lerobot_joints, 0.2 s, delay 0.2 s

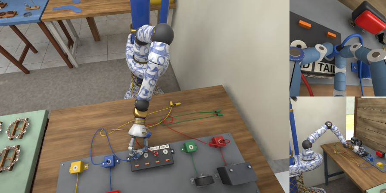R joints -18 52 -29 103 1 -35 106, 743 -87 75, 89 -21 -41, -16 -98 14, 7, tips 0 -16 144, 8 7 142, -2 7 143. Torso joints 480. Base. Camera 836 -33 764, -52 2 -85, 7 100 -2
{"j1.pos": -18.0, "j2.pos": 52.2, "j3.pos": -29.4, "j4.pos": 103.0, "j5.pos": 1.5, "j6.pos": -34.6, "j7.pos": 105.5, "grip.pos": 5, "thumb_x.pos": 0.0, "thumb_y.pos": -16.2, "thumb_z.pos": 144.4, "index_x.pos": 8.2, "index_y.pos": 7.0, "index_z.pos": 141.6, "middle_x.pos": -2.2, "middle_y.pos": 6.6, "middle_z.pos": 143.0, "t1.pos": 480.4, "forward.pos": 0.0, "left.pos": 0.0, "turn_left.pos": 0.0}

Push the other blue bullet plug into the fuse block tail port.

{"j1.pos": -17.9, "j2.pos": 50.6, "j3.pos": -29.4, "j4.pos": 103.8, "j5.pos": 0.8, "j6.pos": -32.5, "j7.pos": 104.9, "grip.pos": 7, "thumb_x.pos": 0.0, "thumb_y.pos": -18.7, "thumb_z.pos": 144.2, "index_x.pos": 9.9, "index_y.pos": 8.1, "index_z.pos": 141.8, "middle_x.pos": -5.0, "middle_y.pos": 7.6, "middle_z.pos": 143.0, "t1.pos": 479.8, "forward.pos": 0.0, "left.pos": 0.1, "turn_left.pos": 0.0}
